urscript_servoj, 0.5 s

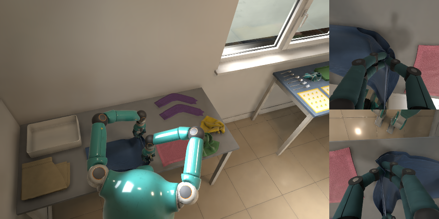R joints 112 30 -102 110 101 -55 -24, 324 38 112, -4 7 -100, -50 86 8, 0, tips 0 -8 144, 12 2 146, -12 2 147. L joints 103 43 -104 82 -74 71 -6, 505 146 111, -4 9 -99, 50 -86 -10, 0, tips 0 10 144, 12 -3 145, -12 -3 145. Torso joints 487. Base. Camera -442 -121 1567, 65 6 -76, 17 -98 7
servoj([1.9555, 0.5200, -1.7865, 1.9160, 1.7698, -0.9659, -0.4205]) # right
rq_move(255) # right
set_thumb([0.000, -0.008, 0.144]) # right
set_index([0.012, 0.002, 0.146]) # right
set_middle([-0.012, 0.002, 0.147]) # right
servoj([1.8016, 0.7565, -1.8230, 1.4365, -1.2829, 1.2401, -0.1053]) # left
rq_move(255) # left
set_thumb([0.000, 0.010, 0.144]) # left
set_index([0.012, -0.003, 0.145]) # left
set_middle([-0.012, -0.003, 0.145]) # left
set_torso([0.487])
set_base([0.000, 0.000, 0.0000])

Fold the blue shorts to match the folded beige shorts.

servoj([2.0707, 0.4246, -1.7414, 1.8819, 1.8500, -1.0492, -0.3519]) # right
set_thumb([0.000, 0.018, 0.127]) # right
set_index([0.012, -0.017, 0.134]) # right
set_middle([-0.012, -0.021, 0.132]) # right
servoj([1.8410, 0.9462, -1.8037, 1.6282, -1.2953, 1.1970, -0.0965]) # left
set_thumb([0.000, -0.016, 0.128]) # left
set_index([0.012, 0.016, 0.135]) # left
set_middle([-0.012, 0.017, 0.134]) # left
set_base([0.000, 0.000, 0.0002])
